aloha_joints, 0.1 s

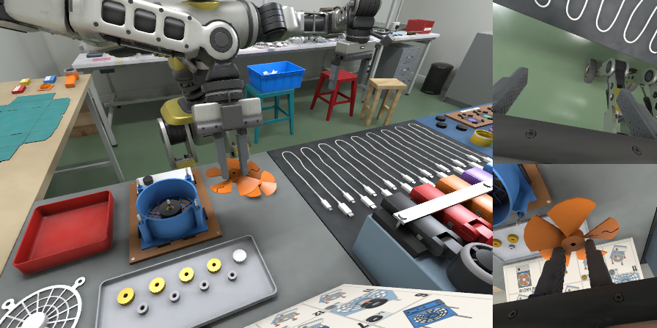R joints 112 32 -112 110 -101 74 90, 481 -118 954, 41 -8 -91, 17 98 -1, 25. L joints 124 100 -107 132 -83 106 -146, 266 381 972, 0 0 -100, 0 -100 0, 110. Torso joints 369. Base. Camera 789 -259 1223, -70 38 -60, 47 88 0
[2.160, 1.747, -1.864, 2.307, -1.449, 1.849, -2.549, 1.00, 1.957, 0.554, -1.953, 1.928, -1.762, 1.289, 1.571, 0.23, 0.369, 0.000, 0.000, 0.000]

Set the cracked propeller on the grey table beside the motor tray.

[2.162, 1.745, -1.860, 2.305, -1.444, 1.853, -2.549, 1.00, 1.880, 0.397, -1.949, 1.751, -1.781, 1.225, 1.512, 0.00, 0.367, 0.000, 0.000, 0.000]
